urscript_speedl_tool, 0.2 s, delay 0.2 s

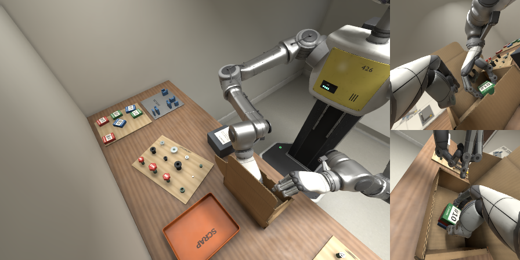R 164 702 306, 0 100 0, 24 0 -97, 46, tips 13 18 134, 26 80 135, 7 80 135, -11 46 60. L 230 625 252, -70 71 -8, 70 71 8, 0, tips 23 -48 86, 19 -52 135, 7 -47 81, -11 -44 72. Base. Camera 748, -6 75 65, 100 8 0

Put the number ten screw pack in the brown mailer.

speedl(in_tool([0.001, -0.002, -0.116, 0.00, 0.00, 0.00]), a=5) # right
rq_move(118) # right
set_thumb([-0.006, -0.023, -0.002]) # right
set_index([0.000, 0.024, 0.000]) # right
set_middle([0.000, 0.024, 0.000]) # right
set_ring([0.000, -0.006, 0.023]) # right
speedl(in_tool([0.002, 0.000, -0.002, 0.00, 0.00, 0.00]), a=5) # left
rq_move(255) # left
set_thumb([0.000, 0.000, 0.000]) # left
set_index([0.000, 0.000, 0.000]) # left
set_middle([0.000, 0.000, 0.000]) # left
set_ring([0.000, 0.000, 0.000]) # left
set_base([0.000, 0.000, 0.00])
